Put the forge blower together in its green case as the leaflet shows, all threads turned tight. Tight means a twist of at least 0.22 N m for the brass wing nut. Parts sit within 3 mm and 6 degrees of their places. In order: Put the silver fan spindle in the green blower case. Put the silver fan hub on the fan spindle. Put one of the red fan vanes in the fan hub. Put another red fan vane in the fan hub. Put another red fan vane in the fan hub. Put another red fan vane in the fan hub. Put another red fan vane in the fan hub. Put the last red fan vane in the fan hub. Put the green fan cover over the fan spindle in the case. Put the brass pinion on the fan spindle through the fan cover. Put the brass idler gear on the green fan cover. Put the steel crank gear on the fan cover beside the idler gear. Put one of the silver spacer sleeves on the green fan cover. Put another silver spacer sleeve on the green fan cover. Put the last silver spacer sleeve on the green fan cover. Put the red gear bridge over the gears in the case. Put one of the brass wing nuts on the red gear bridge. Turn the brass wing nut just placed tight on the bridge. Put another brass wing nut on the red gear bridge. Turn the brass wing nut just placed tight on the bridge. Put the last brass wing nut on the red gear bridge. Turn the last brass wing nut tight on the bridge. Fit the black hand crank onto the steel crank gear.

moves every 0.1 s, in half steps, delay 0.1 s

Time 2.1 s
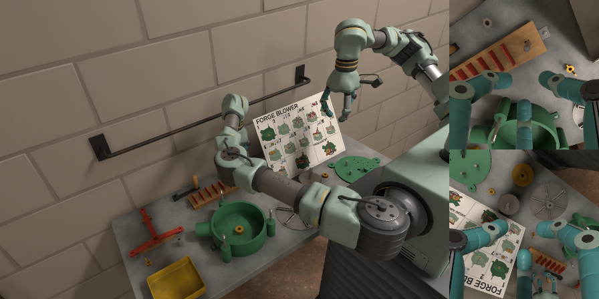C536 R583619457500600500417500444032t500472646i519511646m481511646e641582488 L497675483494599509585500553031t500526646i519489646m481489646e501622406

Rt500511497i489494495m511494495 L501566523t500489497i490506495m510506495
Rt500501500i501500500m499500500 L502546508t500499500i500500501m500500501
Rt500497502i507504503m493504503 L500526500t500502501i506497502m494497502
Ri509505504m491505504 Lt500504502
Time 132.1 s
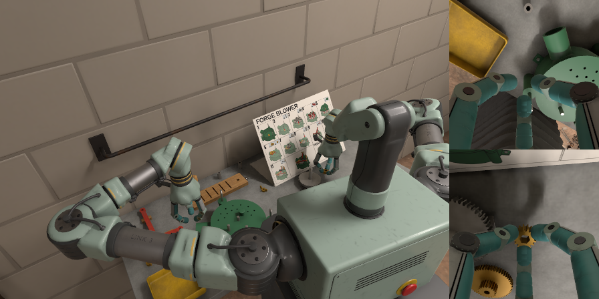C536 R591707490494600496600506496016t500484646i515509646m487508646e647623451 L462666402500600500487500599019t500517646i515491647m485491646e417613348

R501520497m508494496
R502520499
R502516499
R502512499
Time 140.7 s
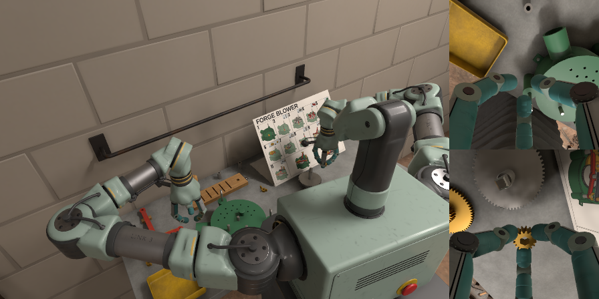C536 R585692486500600500541500591019t500484646i515509646m484509646e643610453 L462666402500600500487500599019t500517646i515491647m485491646e417613348

R395454420500574500500
R395468420500576500500
R397476419500576500500
R398482421500576500500
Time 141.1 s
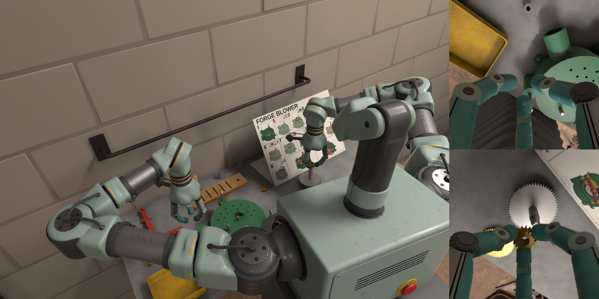C536 R569684475501600501572499569019t500484646i515509646m484509646e634606455 L462666402500600500487500599019t500517646i515491647m485491646e417613348

R400484420500576500500
R400484422500576500500e406502513
R403484424501576502500e404502509
R403484424501578502500
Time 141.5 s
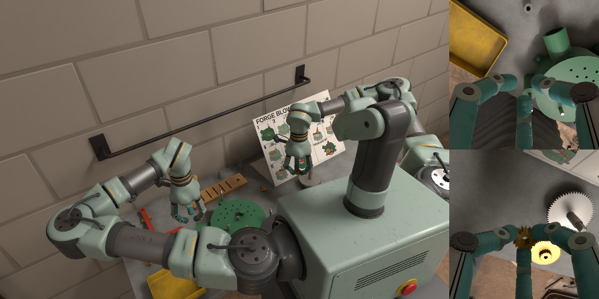C536 R553681463501600500594499534019t500484646i515509646m484509646e621607458 L462666402500600500487500599019t500517646i515491647m485491646e417613348

R403484424501578502500
R403484424500578500500
R400484422500576500500
R400484422500576500500
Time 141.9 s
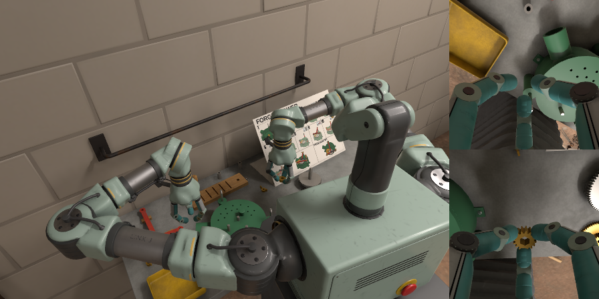C536 R537679451501600500600499493019t500484646i515509646m484509646e605607459 L462666402500600500487500599019t500517646i515491647m485491646e417613348

R397484419501576502500
R392486416501576502500
R389490413501576502500
R387498414503572501500
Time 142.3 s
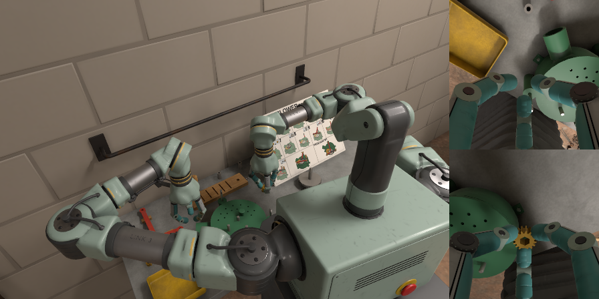C536 R520677439501600500589499454018t500484646i515509646m484509646e587609456 L462666402500600500487500599019t500517646i515491647m485491646e417613348

R391510415503568501500
R408528426501558502500
R429544441501548502500
R457552463501536502500
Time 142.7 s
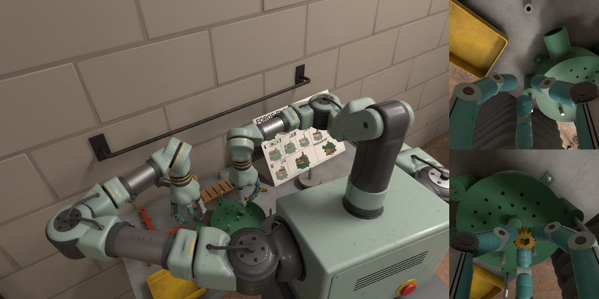C536 R503678426501600501566500425018t500484646i515509646m484509646e568612449 L462666402500600500487500599019t500517646i515491647m485491646e417613348

R476552478500524500500
R493536490500514500500
hold
R501506497
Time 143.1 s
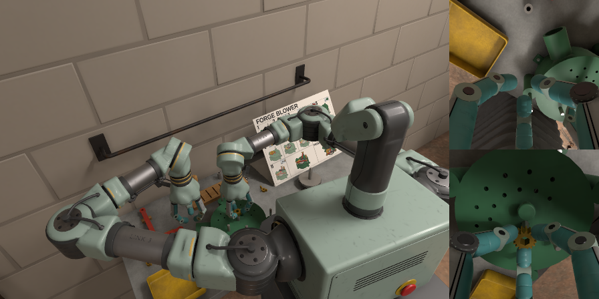C536 R497686422502600500552500415018t500484646i515509646m484509646e561619446 L462666402500600500487500599019t500517646i515491647m485491646e417613349

hold
hold
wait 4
R504496501
hold
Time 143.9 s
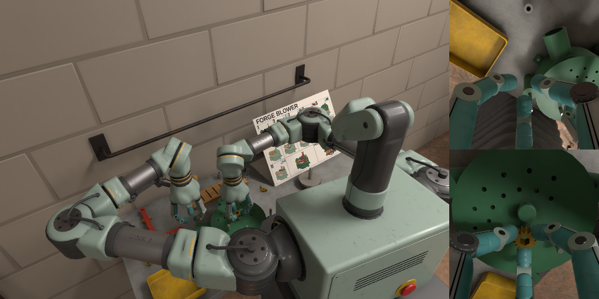C536 R496688422501600500551500414018t500484646i515509646m484509646e561620446 L462666402500600500487500599019t500517646i515491647m485491646e417613348

hold
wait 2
R503500497501500502500
R505504496501500504500
R505506496
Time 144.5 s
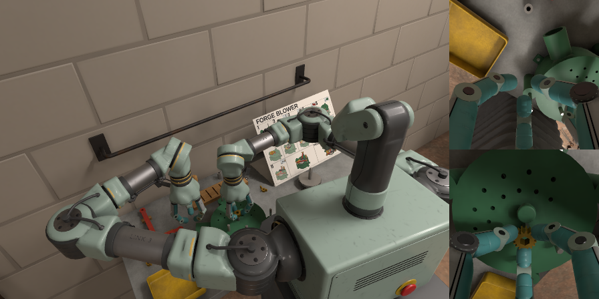C536 R497687422501600501551500414018t500484646i515509646m484509646e561620446 L462666402500600500487500599019t500517646i515491647m485491646e417613348

R503508497
R503510497
R502510499
R502510499
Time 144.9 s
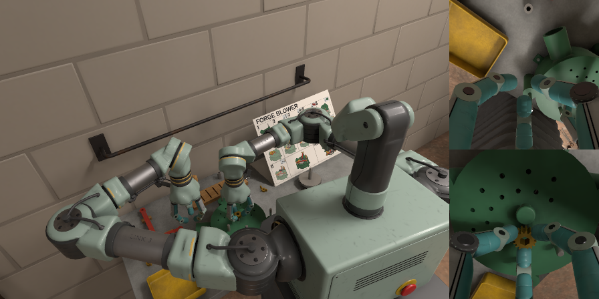C536 R497689421500600501551501414018t500484646i515509646m484509646e562621447 L462666402500600500487500599019t500517646i515491647m485491646e417613348

R502508499
Ri490495495m509494496
hold
hold
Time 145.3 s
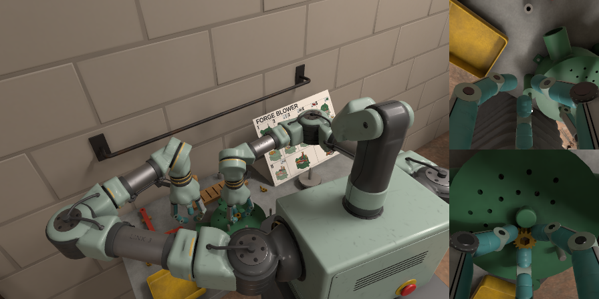C536 R497691422500600501551501414018t500484646i515509646m484509646e562623447 L462666402500600500487500599019t500517646i515491647m485491646e417613348

hold
R503508497501498502500
R503516497499498503500
R504516499
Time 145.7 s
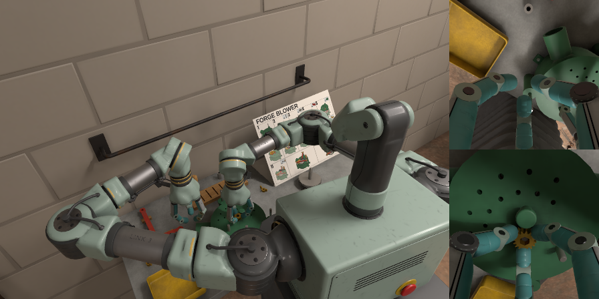C536 R497692421499600501552501414018t500484646i515509646m484508646e562623447 L462666402500600500487500599019t500517646i515491647m485491646e417613348

hold
hold
R502500499500498500500
hold
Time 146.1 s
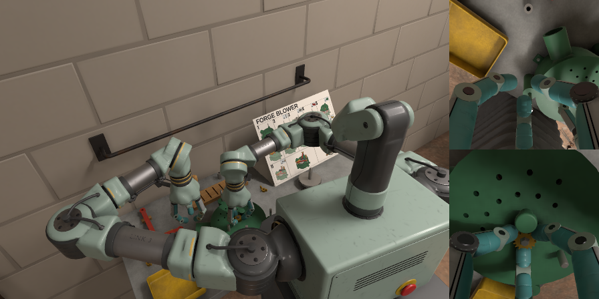C536 R497693421499600500552501415018t500484646i515509646m484508646e562625447 L462666402500600500487500599019t500517646i515491647m485491646e417613348

hold
hold
Rt500505498i493496497m507496497 L498488507
R502498499t500502499i498499499m503499499 L490480516
R502496499t500499500i501500500m499500500 L480480531
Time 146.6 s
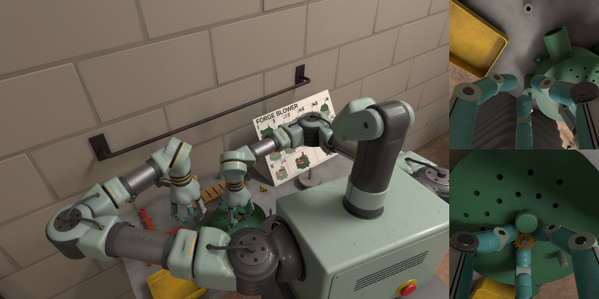C536 R497693421499600500553501415019t500484646i515509646m484508646e562625447 L462666402500600500487500599019t500517646i515491647m485491646e417613348

R504494499t500498500i502501500m498501500 L470486545
R504478499t500497500i503502500m497501500 L464492553
R506458498500502500500m498501500e501480502 L465498555
R513438502500504500500t500498500i501501500e511472507 L473506542
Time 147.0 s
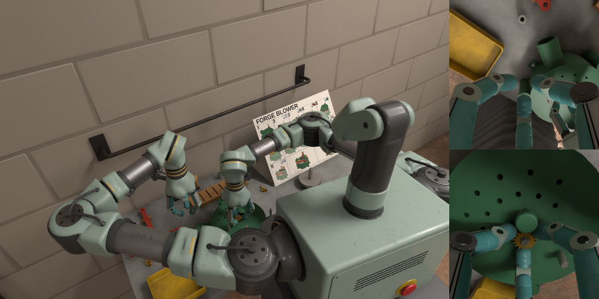C536 R497693421499600500553501415023t500481646i517510646m482509646e562624447 L458664408500600500487500599019t500517646i515491647m485491646e418611351

R528428508500506500500t500498500i501500500m499501500e528460514 L482514529
R556434518500510500500t500498500i501500500m499501500e553464527 L492512515503500501500
R584450528500512500500m499501500
R611472539500516500500
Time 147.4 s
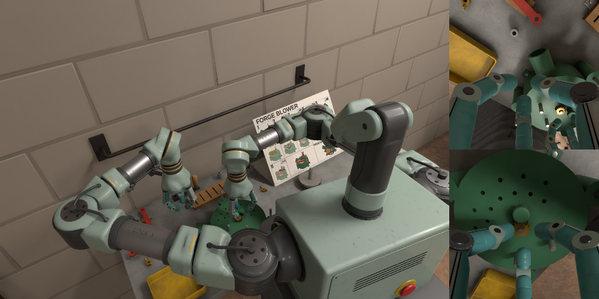C536 R500683423499600500551501414028t500478646i519511646m480510646e566619449 L454666414500600500487500599019t500517646i515491647m485491646e419612354

R627492544500518500500t500499500m500501500
R636508547500522500500
R639518549499522498500
R641522548499524498500
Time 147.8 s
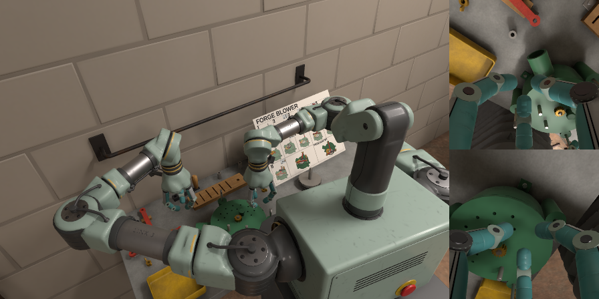C536 R518681429498600501542501409029t500477646i519511646m480511646e584617456 L454666414500600501487499599019t500517646i515491647m485491646e419612354

R641524548499524498500
R641526548499524498500
R641526548499524498500
R641526548499524498500
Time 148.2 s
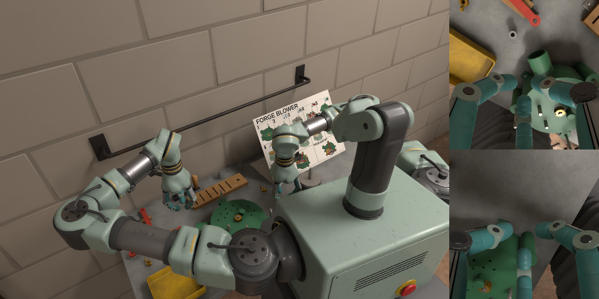C536 R540685437499600501530501405029t500477646i519511646m480511646e607620460 L454666414500600501487499599019t500517646i515491647m485491646e419612353

R641524548500524500500
R641526548500522500500
R639526549500522500500
R636530547499522498500
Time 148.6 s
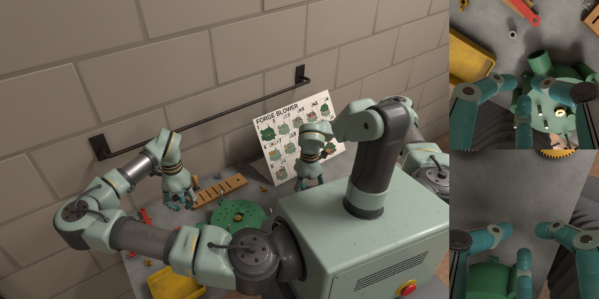C536 R562689445499600500518501402029t500477646i519511646m480511646e631623457 L454666414500600501487499599019t500517646i515491647m485491646e419612353

R631534545499520498500
R615542539499516498500
R594546533502512499500
R563548520502508499500
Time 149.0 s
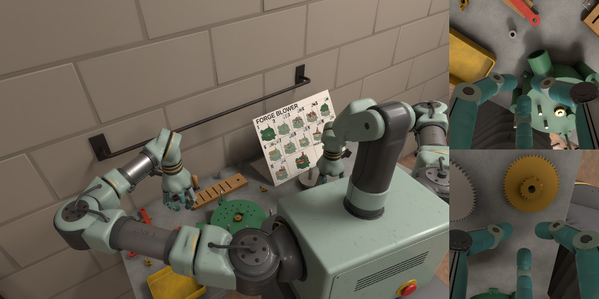C536 R582694452499600500507500400029t500477646i519511646m480511646e652625449 L454666414500600501487499599019t500517646i515491647m485491646e419612353

R537546511502506499500
R518532503
hold
hold
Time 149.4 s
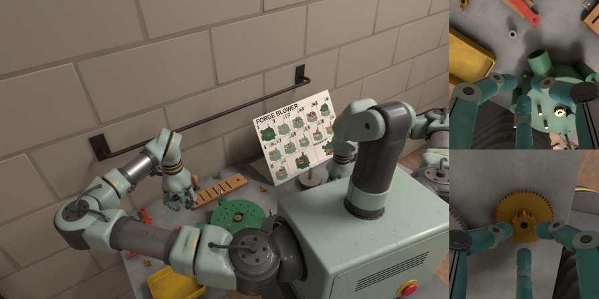C536 R591702455500600500503500400029t500477646i519511646m480511646e659628445 L454666414500600501487499599019t500517646i515491647m485491646e419612353

hold
hold
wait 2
R497498499
hold
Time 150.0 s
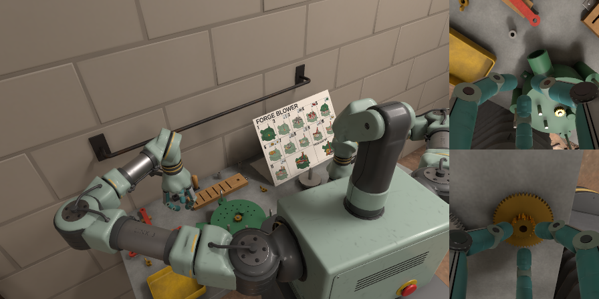C536 R591703455500600500502500400029t500477646i519511646m480511646e659629445 L454666414500600501487499599019t500517646i515491647m485491646e419612353

hold
hold
hold
R501512497498500501500t500492500i508504500m493504500
R501526497
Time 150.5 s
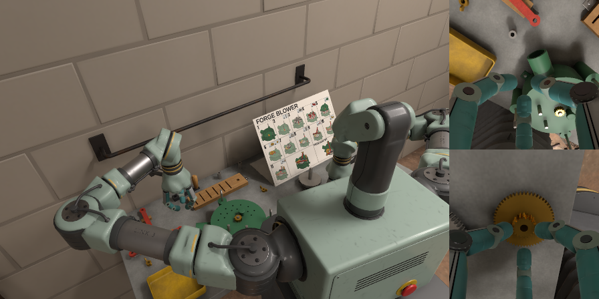C536 R590703455500600501502501400030t500477646i520511646m480512646e659629445 L454666414500600501487499599019t500517646i515491647m485491646e419612353

R502538499
R502538499
R502528499
hold
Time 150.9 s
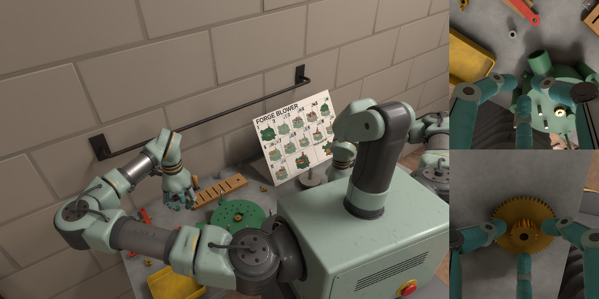C536 R591708455500600500502500400045t500469646i527515646m473515646e658632445 L454666414500600501487499599019t500517646i515491647m485491646e419612353

hold
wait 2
Rt500503500i497499500m503498500
Rt500504500i496498500m504498500
Rm504498500
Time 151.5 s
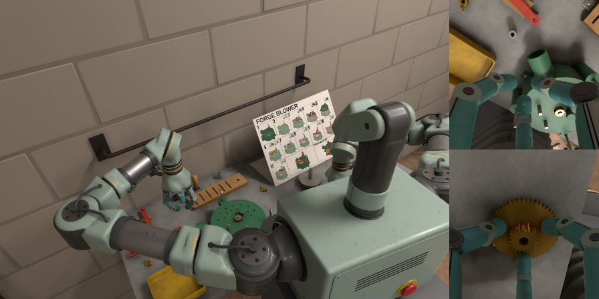C536 R591710455500600500502500400045t500470646i527515646m474515646e658633445 L454666414500600501487499599019t500517646i515491647m485491646e419612353

Rt500504500i497498500m504498500
Ri496498500m504498500
Rt500504500m504498500
Rt500504500i496498500m504498500
